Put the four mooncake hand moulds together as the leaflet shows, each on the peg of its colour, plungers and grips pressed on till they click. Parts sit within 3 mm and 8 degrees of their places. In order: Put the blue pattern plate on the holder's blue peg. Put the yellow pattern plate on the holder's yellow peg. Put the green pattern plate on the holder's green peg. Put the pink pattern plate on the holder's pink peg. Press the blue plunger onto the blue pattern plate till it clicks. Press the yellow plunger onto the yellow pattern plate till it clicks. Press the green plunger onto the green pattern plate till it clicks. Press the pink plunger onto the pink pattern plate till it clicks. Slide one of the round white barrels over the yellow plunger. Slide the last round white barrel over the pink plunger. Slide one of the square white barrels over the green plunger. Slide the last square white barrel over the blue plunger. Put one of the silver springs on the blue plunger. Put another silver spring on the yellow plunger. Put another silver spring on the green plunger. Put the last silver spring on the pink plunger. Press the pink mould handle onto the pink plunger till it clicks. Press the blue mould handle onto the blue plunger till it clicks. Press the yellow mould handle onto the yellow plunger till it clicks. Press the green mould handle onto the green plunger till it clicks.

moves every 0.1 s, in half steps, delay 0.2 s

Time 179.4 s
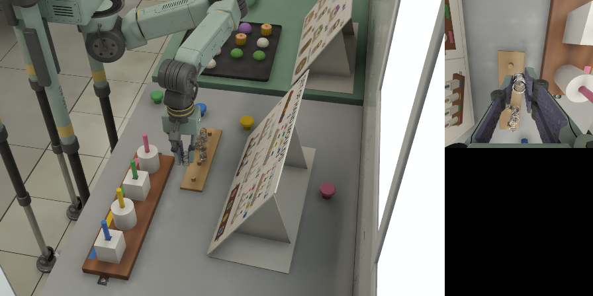C544 R467744500500600500402500518018e497687587

R439462412
R440468410
R440470410
R441470413
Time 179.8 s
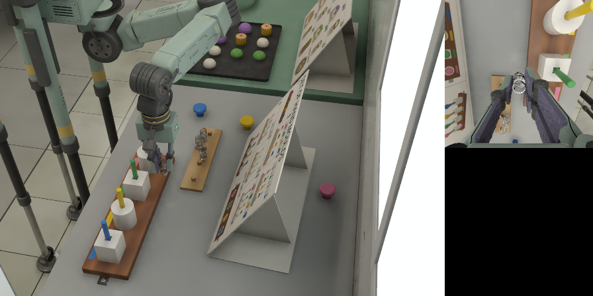C544 R454735481500600501402500517018e491681566

R439470412
R440470410
R440470410
R442474414
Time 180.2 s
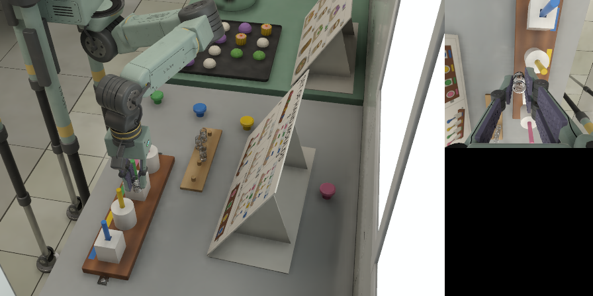C544 R441728462500600501402500517018e481678545

R447476418
R458488435
R474504461
R492514483
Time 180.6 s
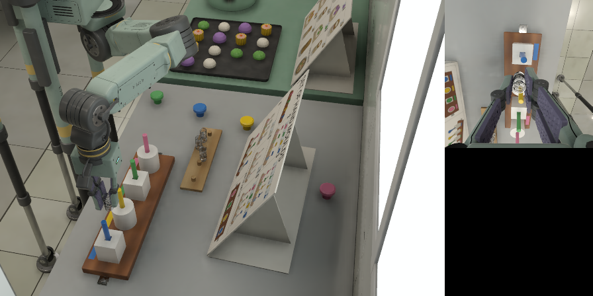C544 R429722444500600501402500518018e465677527

hold
hold
hold
R503510499
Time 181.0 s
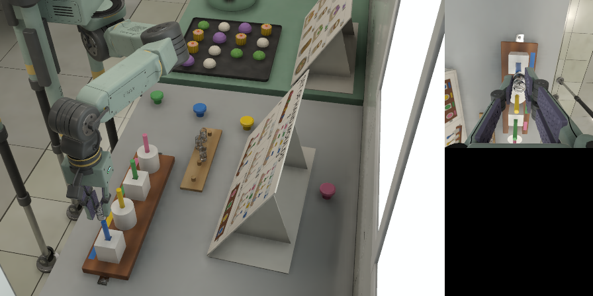C544 R426724440500600500402500518018e460679523

R503520499
R503526499
R500526500
R500534500
R500542500
